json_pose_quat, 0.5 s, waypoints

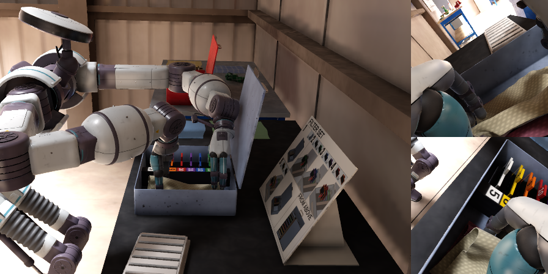R 515 -353 895, 0 -26 -97, -1 97 -26, 40, tips 22 28 153, 30 88 155, 6 88 154. L 693 -320 908, -2 -17 -98, 1 98 -17, 25, tips 22 -36 153, 30 -81 155, 6 -81 154. Base. Camera 593 -1654 1535, 4 94 -34, 100 -3 3
{"right": {"position": [0.515, -0.353, 0.895], "rotation": [0.003, 0.004, -0.991, 0.131], "gripper": 0.040, "thumb": [0.022, 0.028, 0.153], "index": [0.030, 0.088, 0.155], "middle": [0.006, 0.088, 0.154]}, "left": {"position": [0.693, -0.320, 0.908], "rotation": [0.007, -0.006, -0.996, 0.087], "gripper": 0.025, "thumb": [0.022, -0.036, 0.153], "index": [0.030, -0.081, 0.155], "middle": [0.006, -0.081, 0.154]}, "base": [0.000, 0.000, 0.000]}

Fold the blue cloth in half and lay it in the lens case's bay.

{"right": {"position": [0.516, -0.347, 0.900], "gripper": 0.048, "thumb": [0.021, 0.023, 0.153], "index": [0.030, 0.092, 0.155], "middle": [0.006, 0.092, 0.154]}, "left": {"position": [0.692, -0.318, 0.913], "rotation": [0.007, -0.006, -0.997, 0.083], "gripper": 0.028, "thumb": [0.022, -0.034, 0.153], "index": [0.030, -0.082, 0.155]}, "base": [-0.001, 0.001, 0.000]}
